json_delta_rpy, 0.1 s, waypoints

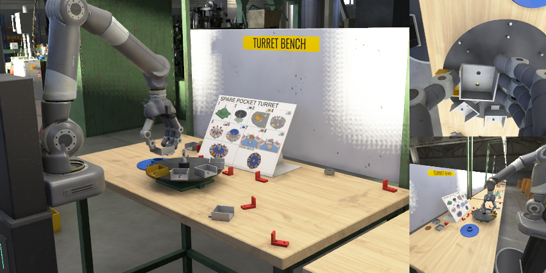R 454 19 1010, 1 -1 -100, 100 0 1, 55, tips 0 -38 175, 30 32 177, 0 40 178, -30 39 178. Base. Camera -564 -1423 1450, 63 74 -23, 76 -65 -3

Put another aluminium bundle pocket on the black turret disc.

{"arm": {"position": {"x": 43.3, "y": 60.8, "z": -5.4}, "rotation": {"roll": 0.5, "pitch": 0.2, "yaw": -1.8}, "grip": 0.27, "thumb": {"thumb_x": 0.0, "thumb_y": 10.5, "thumb_z": -1.8}, "index": {"index_x": 0.0, "index_y": 0.2, "index_z": 0.2}, "middle": {"middle_x": 0.0, "middle_y": -8.4, "middle_z": -1.2}, "ring": {"ring_x": 0.0, "ring_y": -8.2, "ring_z": -1.3}}, "base": {"forward": -0.4, "left": 0.0, "turn_left": 0.0}}
